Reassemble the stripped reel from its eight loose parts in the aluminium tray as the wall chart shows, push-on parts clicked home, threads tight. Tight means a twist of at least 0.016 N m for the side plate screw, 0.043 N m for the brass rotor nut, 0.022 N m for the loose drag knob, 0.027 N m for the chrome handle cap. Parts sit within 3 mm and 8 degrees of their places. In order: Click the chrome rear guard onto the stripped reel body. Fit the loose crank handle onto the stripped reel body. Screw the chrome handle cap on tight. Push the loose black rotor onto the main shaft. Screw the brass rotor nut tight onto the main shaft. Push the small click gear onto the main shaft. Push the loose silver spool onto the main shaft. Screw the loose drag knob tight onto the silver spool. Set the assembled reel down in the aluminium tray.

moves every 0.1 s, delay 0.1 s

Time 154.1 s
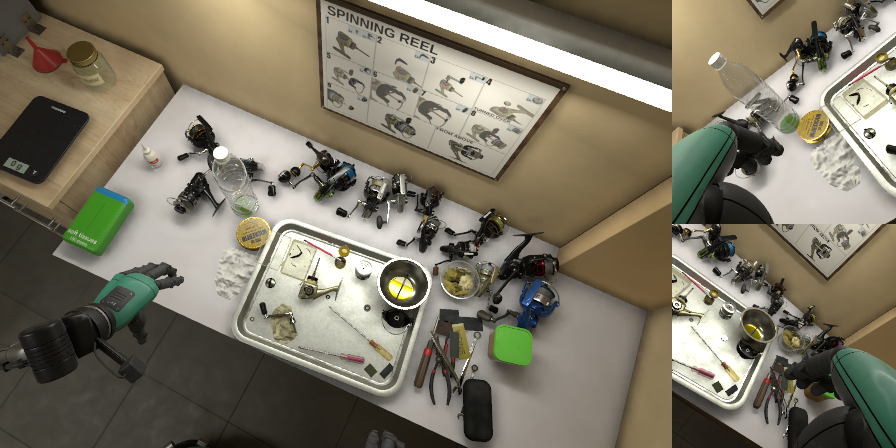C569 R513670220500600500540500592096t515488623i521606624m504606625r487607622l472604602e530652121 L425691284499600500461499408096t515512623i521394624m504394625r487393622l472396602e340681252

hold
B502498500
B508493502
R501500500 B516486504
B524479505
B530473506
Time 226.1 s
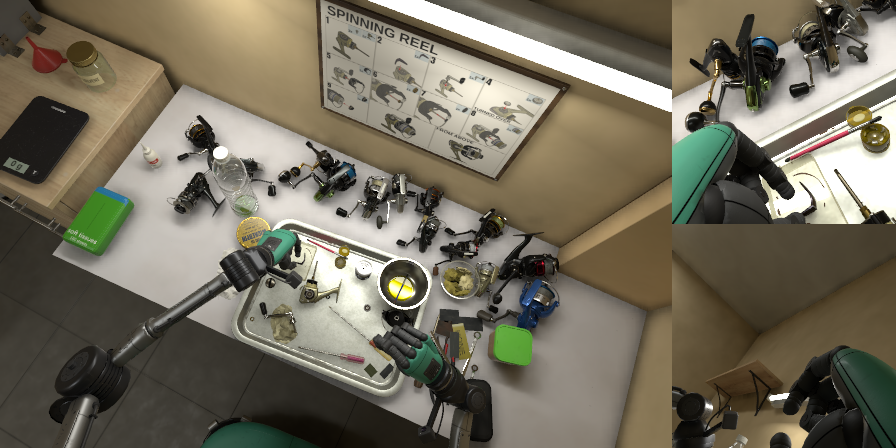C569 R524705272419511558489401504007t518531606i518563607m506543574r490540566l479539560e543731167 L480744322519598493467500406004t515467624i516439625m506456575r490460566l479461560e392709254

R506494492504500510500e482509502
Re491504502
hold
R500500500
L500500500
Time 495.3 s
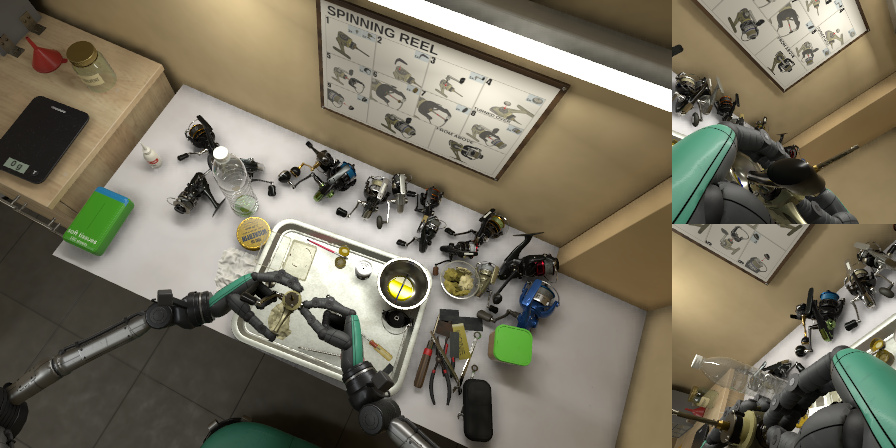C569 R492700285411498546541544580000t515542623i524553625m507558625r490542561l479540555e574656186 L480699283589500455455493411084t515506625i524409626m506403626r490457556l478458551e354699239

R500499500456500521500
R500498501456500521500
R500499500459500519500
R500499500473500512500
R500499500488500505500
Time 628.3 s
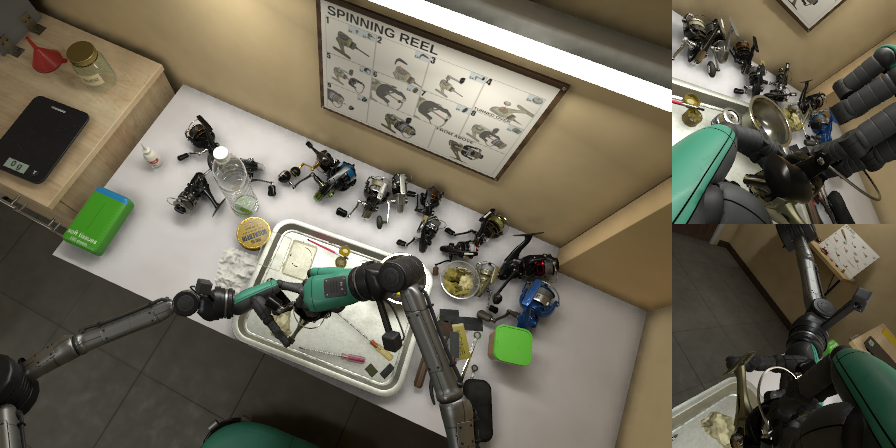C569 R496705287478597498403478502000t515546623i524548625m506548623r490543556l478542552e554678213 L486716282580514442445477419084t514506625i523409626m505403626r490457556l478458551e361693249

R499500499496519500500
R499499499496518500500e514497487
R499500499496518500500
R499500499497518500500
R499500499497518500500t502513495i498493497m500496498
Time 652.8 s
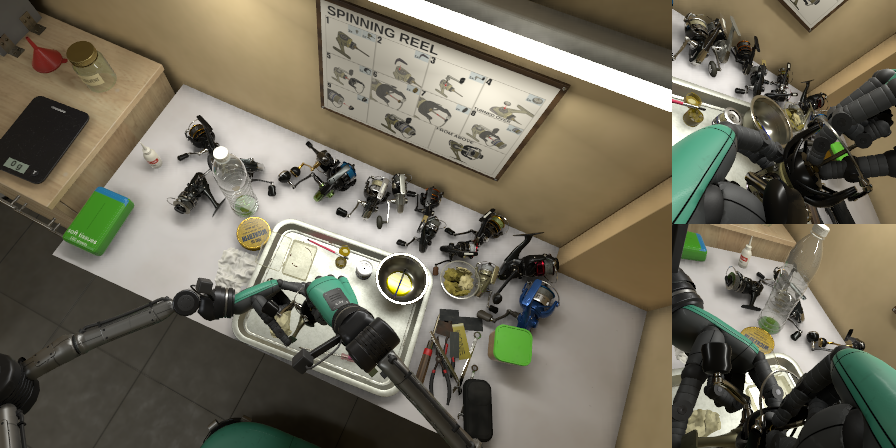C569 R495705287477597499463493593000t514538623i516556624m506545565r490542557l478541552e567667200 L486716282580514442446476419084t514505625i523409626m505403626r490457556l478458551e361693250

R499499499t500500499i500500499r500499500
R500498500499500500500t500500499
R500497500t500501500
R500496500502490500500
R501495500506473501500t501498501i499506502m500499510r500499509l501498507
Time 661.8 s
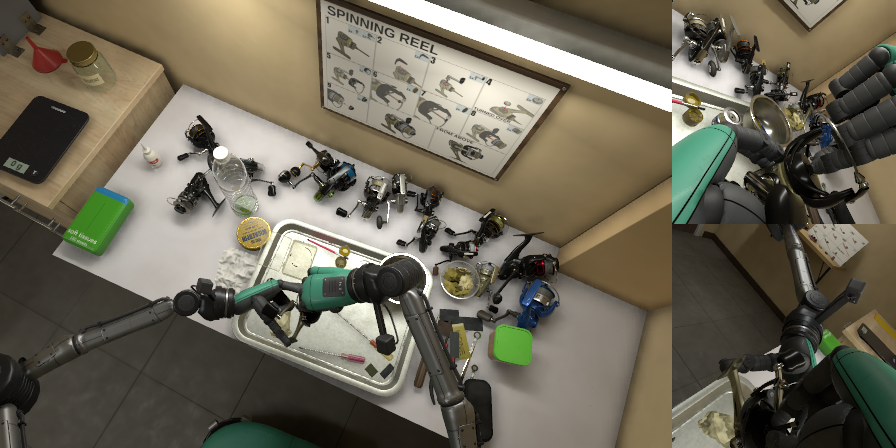C569 R495705287478598498405479521000t514539624i516555624m506544565r490542558l479541553e559678208 L486716282580514442445476420083t514505625i523409626m505404626r490457556l478458551e361693250

R499502499489550500500
R499501498490550500500
R498501498490549499500i500499500
R498501499492540499500t503504499i500500501m500500501r500500501l500499501
R498501500495523500500t504503499i500501500m500500502r500499502
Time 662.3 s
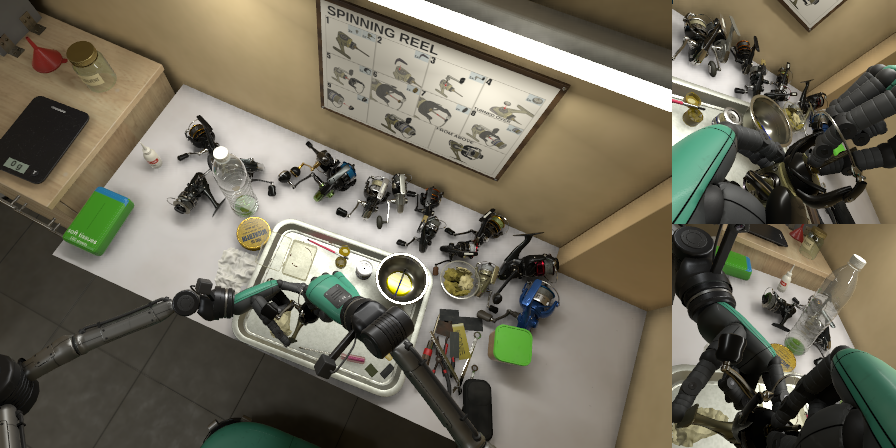C569 R495705287478597498453491588000t513538624i516554624m506544565r490542558l478541552e567669200 L486716282580514442445477420083t514505625i523409626m505404626r490457556l478458551e361693249

R499500499t503502500m500500501r500500501l500500501
R500496499t501501500i500500499m500500499r500500499l500501499
R501494499502492500500t500499500i500501500
R500494499506475500500t500499500i500501500
R500496500509460500500t500499499i499502500
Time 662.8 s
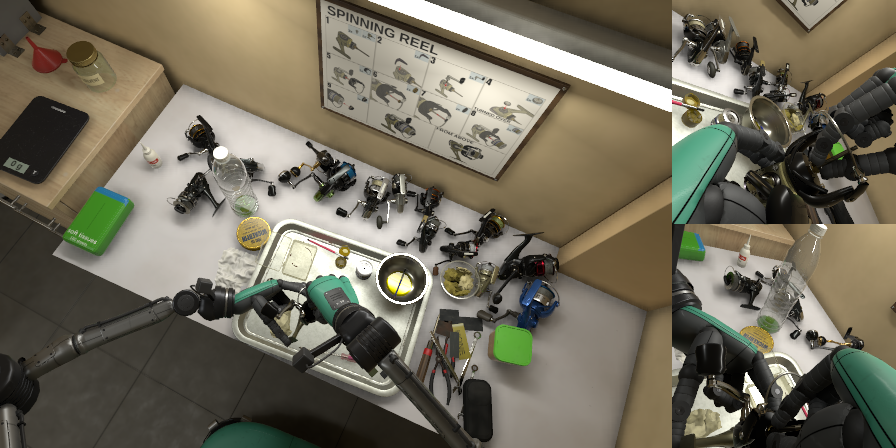C569 R495704287477597498458492590000t513537624i517555624m507544565r490542558l478541552e567670200 L486715282580514442445477419083t515505625i523409626m505404626r490457556l478458551e362692250

R500498500511451501500t500499500i499501500
R501500501512448501500
R500500500513444501500
R500499500513440501500l500500501
R499500499513438501500t501499500i500502501m500500502r500500503l501498503
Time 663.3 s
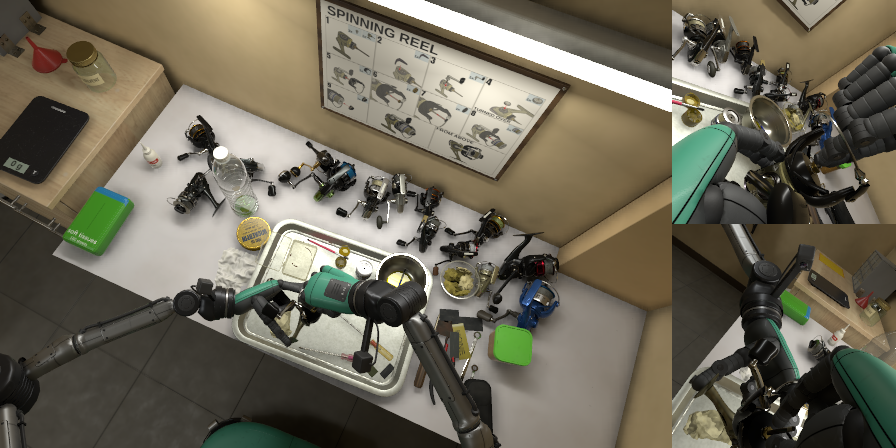C569 R496703287478597498405479523000t513536624i516556624m507544565r490542558l478541552e555678212 L486716282580514442445477420083t515505625i523409626m505404626r490457556l478458551e362692250

R499500500513438500500t502498500i500503501r500500504l500499503e441482542
R499499499510452500500m500500507r500499503l500500503
R500498499505475500500r500500502l501499504
Ri499501500m500500505r500500502
Rr500500502l501499503
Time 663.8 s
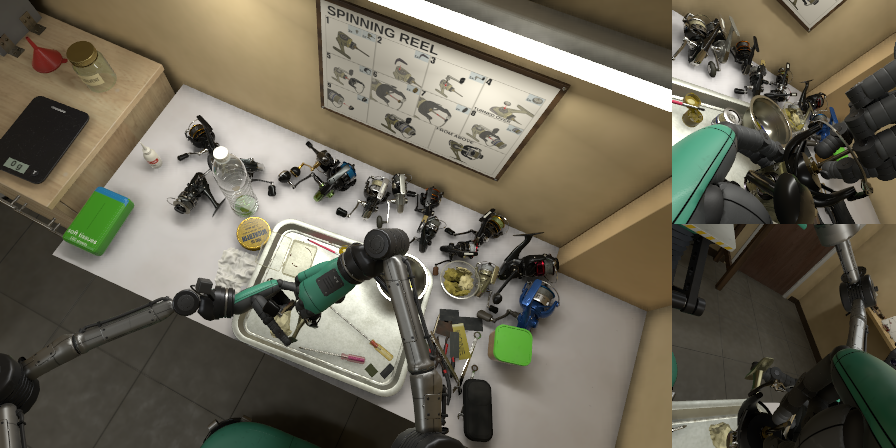C569 R495703287476597498417478448002t515534624i516559625m507544572r490542562l478540557e537673224 L486716282580514442445477420083t515505625i523409626m505404626r490457556l478458551e361693250

Rm500500502r500500502
R499500500500500499500r500500502
hold
R502495499501501501500r500499501
R506489498502502503500
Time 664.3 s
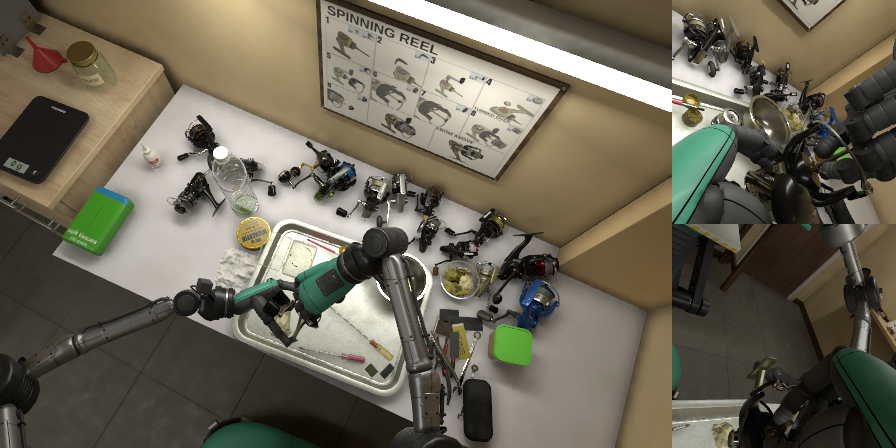C569 R495703287477597498417479448002t515534624i516560625m507543574r490541565l479539559e537672224 L486716282580514442445477420083t515505625i523409626m505404626r490457556l478458551e361693250

R509485498502503505500r500499501
R509484498502503506500
R507486498500507505500
R504489499497512503500
R503491499495516502500
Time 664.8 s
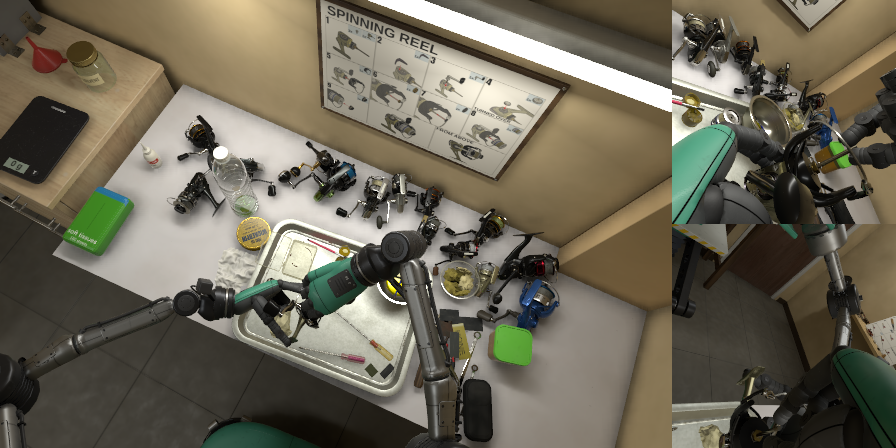C569 R498696286470595502415474455003t515534624i516560625m507544574r490540566l479539559e544673220 L486716282580514442445477420083t515505625i523409626m505404626r490457556l478458551e361693250

R502491500495517501500
R503491499495517501500e518500488
R503492499494517501500e518499488 Lt501460500
R503492499494518501500
R502492500495518501500
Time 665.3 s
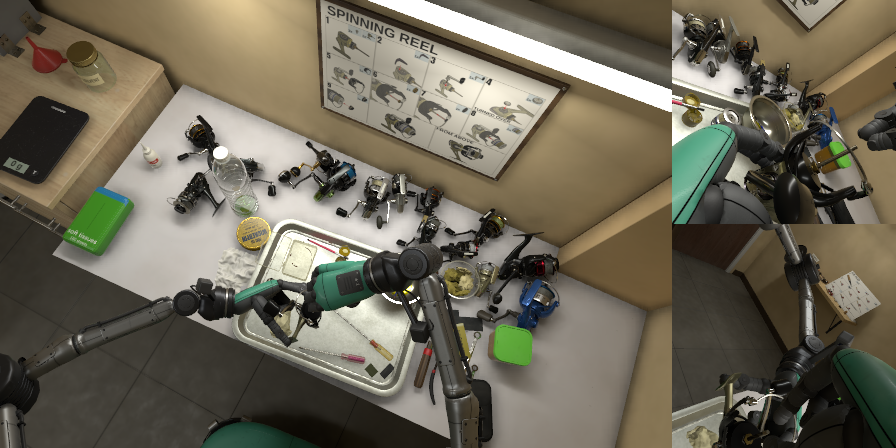C569 R500692286469595502406470484003t515534624i516560625m507544574r490540566l479539559e553674214 L486716282580514442445477420083t514505625i523409626m505404626r490457556l478458551e361693250

R502493500496513500500
R501496499498506500500
hold
hold
hold
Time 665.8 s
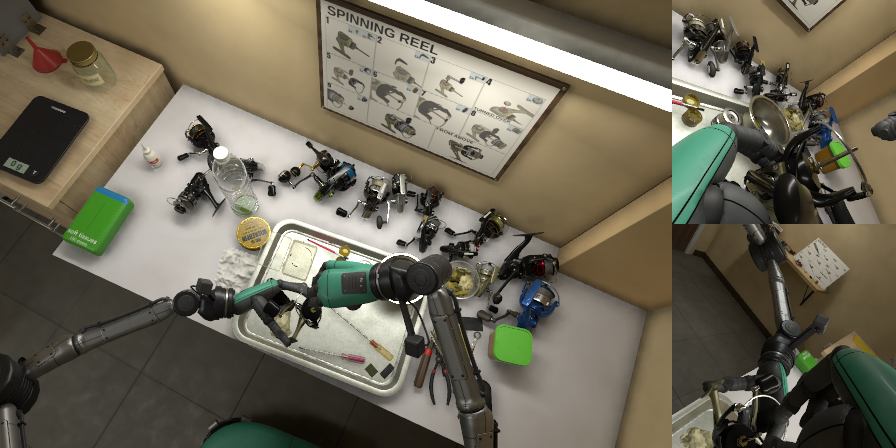C569 R500690286469595502405469500003t515534624i516560625m507544574r490540566l479539559e556674212 L486716282580514442445477420083t514505625i523409626m505404626r490457556l478458551e361693250

Rt506502500i500504501m500500502
Rt530514496i499527502m499500516r499499508l500500502
Rt546532483i502558492m496531546r497512538l499501519
Rt543547467i505569478m496584542r493556553l491524541
Rt518553458i508551475m496604511r493599525l481567534
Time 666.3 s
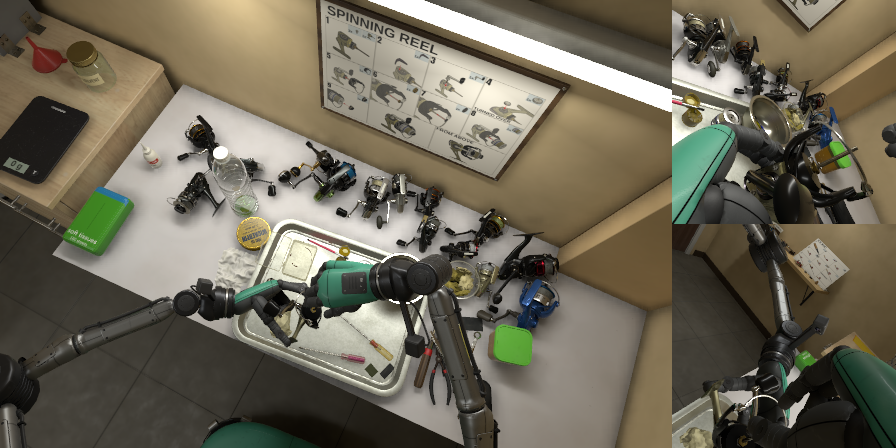C569 R501690286469595502405469500010t554553616i516601624m504556610r489542591l479538571e556674212 L486716282580514442445477420083t514505625i523409626m505404626r490457556l478458551e361693250

Rt493543465i509526481m501575485r495590494l480580506 Lt503461500i499522499
Rt492521481m503529483r500542485l488555488
Rt495506495i504503497m502506494r500509493l498521486
Rt500494507i503494506m501474515r501489508
Rt492488515i503483514m501418512r503444515l504475513
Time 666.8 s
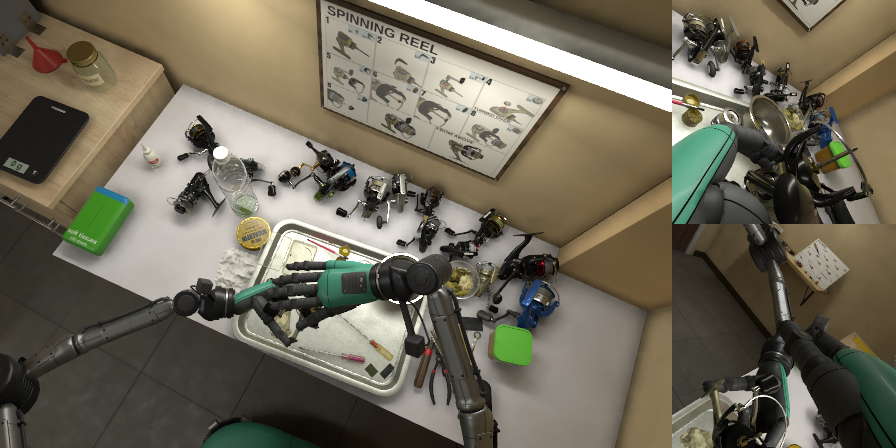C569 R501690286469595502405469500027t560601575i526640601m504648608r483636605l459619589e556674212 L486716282580514442445477420083t514505625i523409626m505404626r490457556l478458551e361693250

Rt483482517i503477516m501396472r506406487l513432507
Rt475482512i501477514m501424443r506417447l518421473
Rt480491503r503458441l512448452
Rt489495501
Rt498497501m500500493l503500487
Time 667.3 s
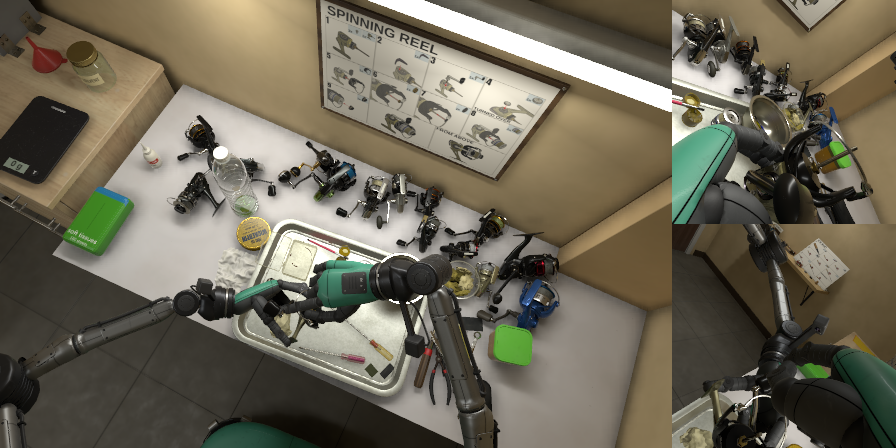C569 R501690286469595502405469500000t534581594i529611621m505539570r490537564l477536563e556674212 L486716282580514442445477420083t514505625i523409626m505404626r490457556l478458551e361693250

Rt500497501m500501495r500501497l501501496
R505502500500502500500
R514507500499504499500m500501498l500500498
R521510499499506499500l500500499
R523511498499506499500
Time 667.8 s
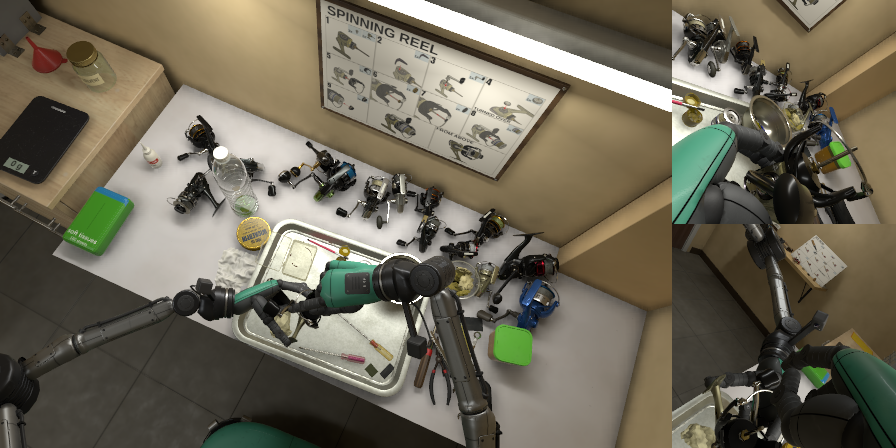C569 R504692286470595502405470503000t533578595i529610621m506540564r490538559l478537555e558675210 L486716282580514442445477420083t514505625i523409626m505404626r490457556l478458551e361693250

R523510499499507499500
R522510499499507499500
R522510499499506499500
R522511499498506499500e508500490
R516511500499505500500
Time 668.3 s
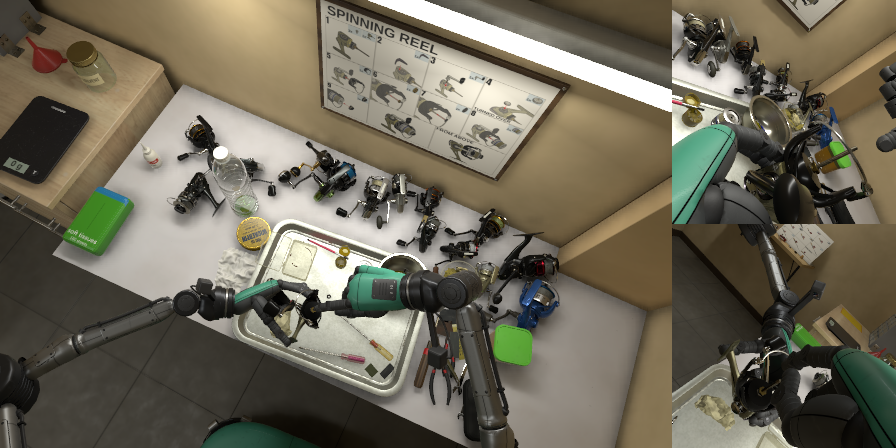C569 R515698286472596504405471515000t533578595i529610621m506540564r490538559l478538555e563677204 L486716282580514442445477420083t514505625i523409626m505404626r490457556l478458551e361693250

R505511500
R497513500
R495513500 Lt504460500
R495513500
R495512500
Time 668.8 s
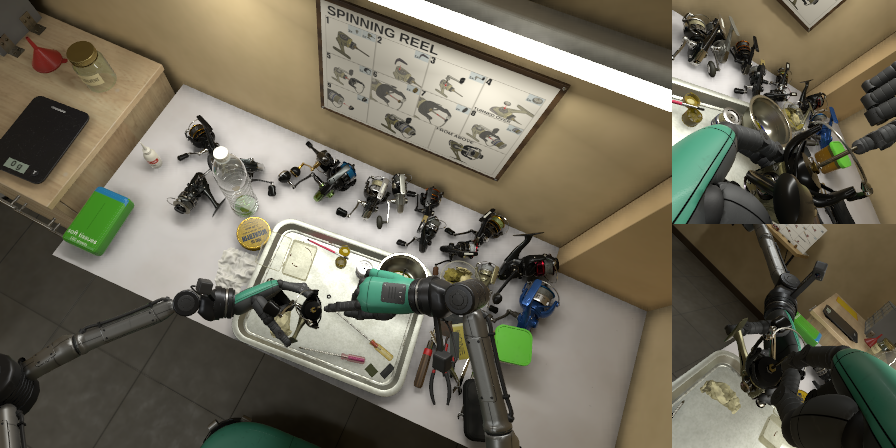C569 R517704286472596504406472518000t533578595i529610621m506540564r490538559l478538555e563680203 L486716282580514442445477420083t515505625i523409626m505404626r490457556l478458551e362692250

R495512500
R495512500
R496510500
hold
hold
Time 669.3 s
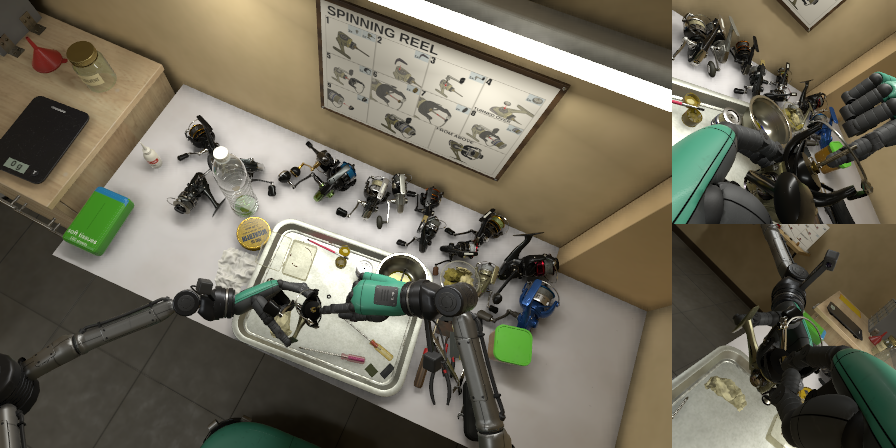C569 R515710286472596504406472518000t533578595i529610621m506540564r490538559l478538555e563682203 L486716282580514442445477420083t515505625i523409626m505404626r490457556l478458551e362692250

hold
R499501500
R498503500 Lt502460500
R497505500
R497504500
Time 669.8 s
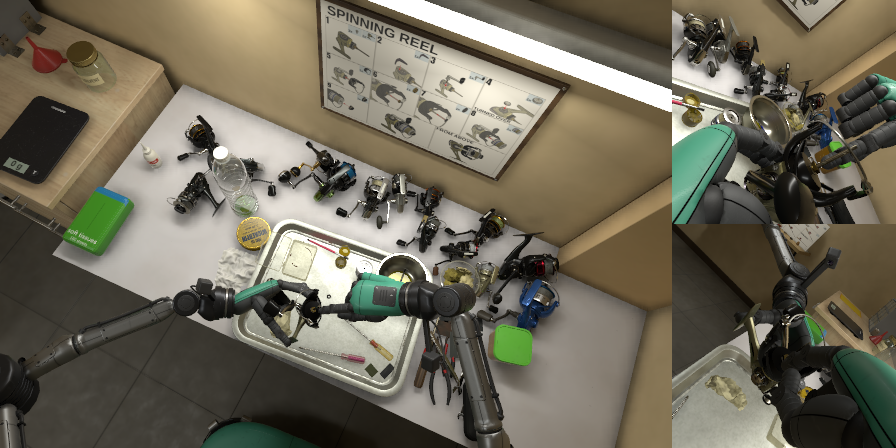C569 R515711286472596504406472518000t533578595i529610621m506540564r490538559l478538555e563683203 L486716282580514442445477420083t515505625i523409626m505404626r490457556l478458551e362692250

R496501499
R495499498502500499500
R495497498503500498500
R495496499504500498500 Lt501460500
R496496498504500498500
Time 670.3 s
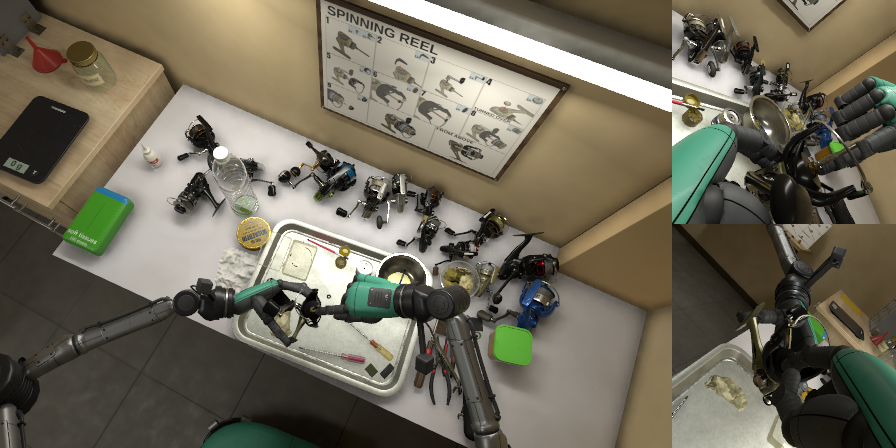C569 R513711286474596506405473518000t533578595i528609622m506540564r490538559l478538555e563683202 L486716282580514442445477420083t515505625i523409626m505404626r490457556l478458551e361692250

R497497498503500497500
R497496498502500496500i501503499
R496496498502500495500i501504498
R495496498501500495500
R495495499500500496500i501506498
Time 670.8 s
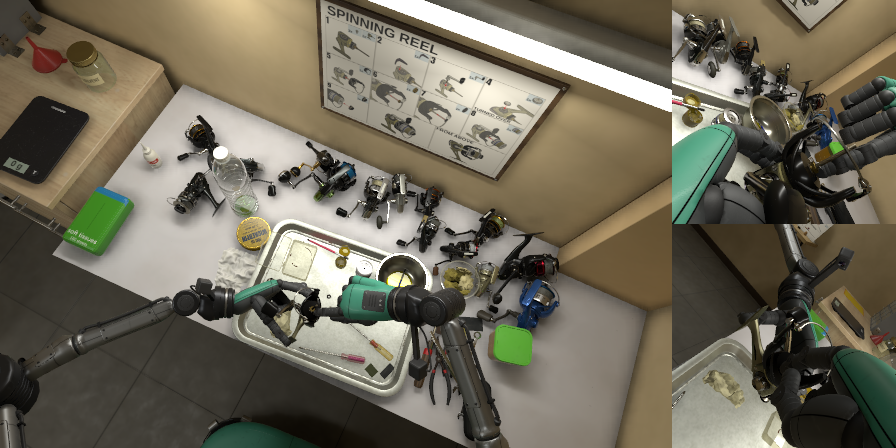C569 R511709286480597511404478517000t533578595i528606623m506540564r490538559l478538555e564681201 L486716282580514442445477419083t514505625i523409626m505404626r490457556l478458551e361693249

R496495501499500496500i501506498e498491506
R497496502498500496500i500506498e498490506
R497497502497501496500
R497497502497501496500i498501499
R498497502496500497500i498500500
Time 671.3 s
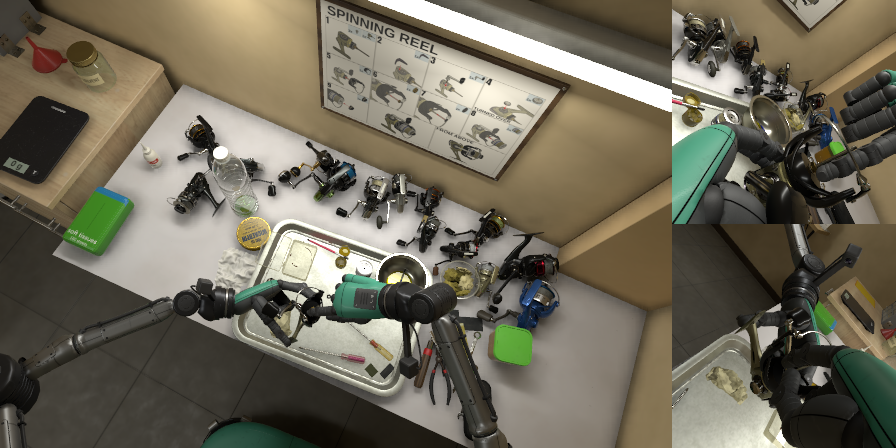C569 R510708286486599508403485517000t533578595i530613620m506540564r490538559l478538555e563678204 L486716282580514442445477420083t514505625i523409626m505404626r490457556l478458551e361693250

R499497503495500498500i498499500
R499499503495500499500
R500500504495501500500i499498501
R501501503495500501500i500499501
R502501503495500501500i501499501
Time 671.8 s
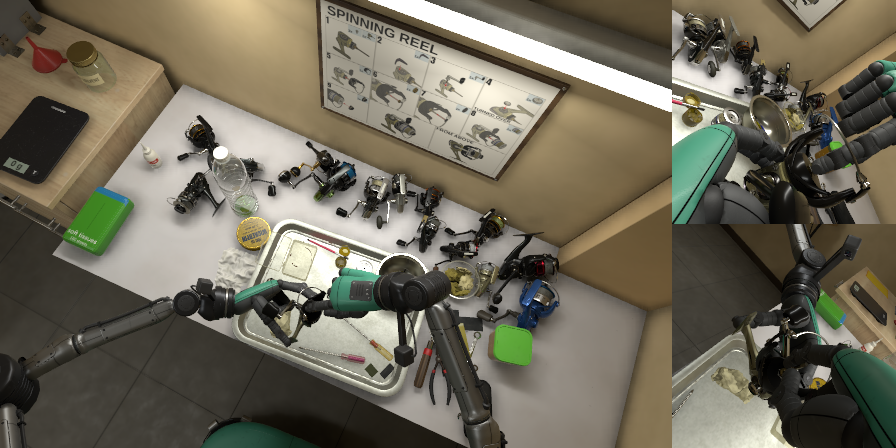C569 R509707287488599499402488519000t533578595i528613620m506540564r490538559l478538555e559676208 L486716282580514442445477420083t514505625i523409626m505404626r490457556l478458551e361693250

R502501503496500502500i501497501
R502502503497501503500i500496501
R503503501498500504500i500496502
R503504500498500504500
R504504500499501504500i500497501
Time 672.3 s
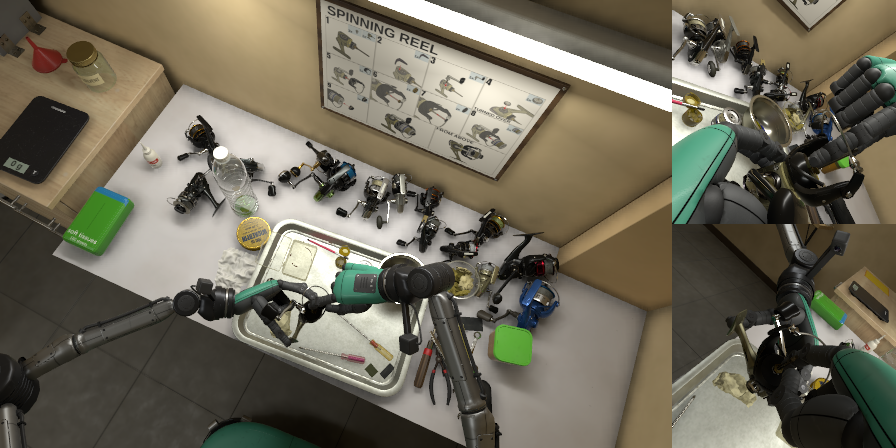C569 R510708288483598494403484519000t533578595i529611621m506540564r490538559l478538555e557677210 L486716282580514442445477420083t514505625i523409626m505404626r490457556l478458551e361693250

R503504499500501504500i500497501
R503503499501501504500
R503503498502500504500i499498501
R503503497503500504500
R502503496503500504500
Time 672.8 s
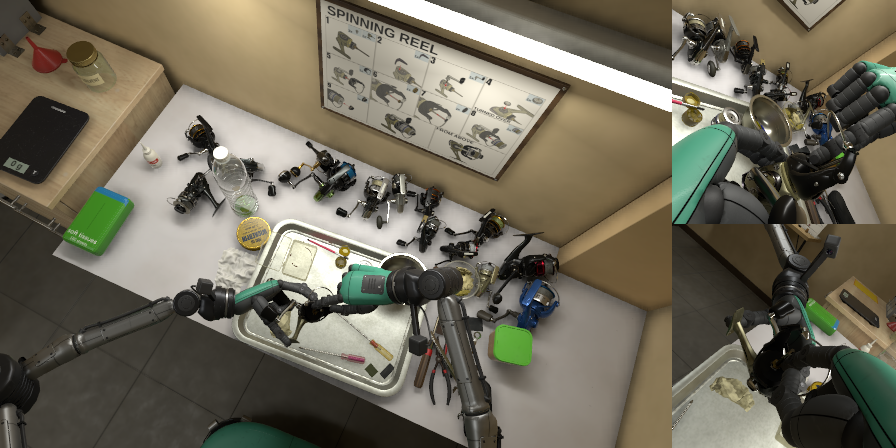C569 R512710288476597495405477520000t533578595i528610622m506540564r490538559l478538555e559680208 L486716282580514442445477420083t513505625i523409626m505405626r490457556l478458551e361693250

R501502496504500503500i501498500 Lt505461500
R500502496505500502500
R500501496505499501500i502499500
R500500496505499500500i503499500
R499499495505499498500i504499500
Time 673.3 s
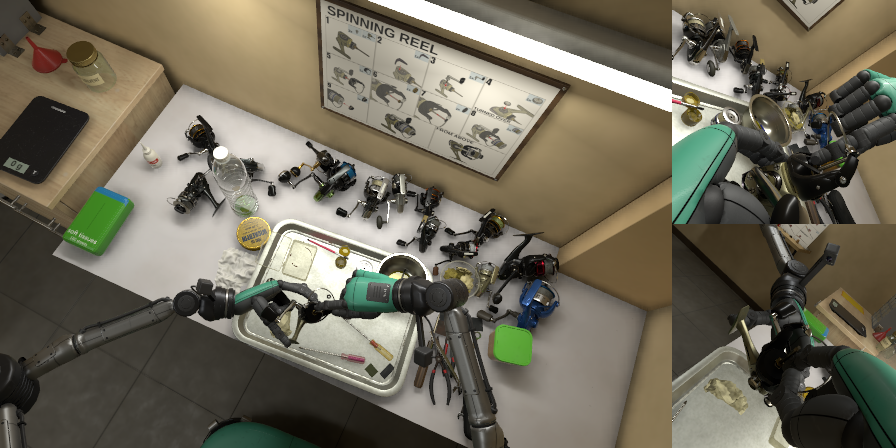C569 R512711287472596502406472519000t533578595i526609621m506540564r490538559l478538555e562683204 L486716281580514441445477420083t513505625i523409626m505405626r490457556l478458551e361693250

R499498495505499498500
hold
R499500498502499499500i505500500 Lt507460501m499515499
Ri505500500
hold
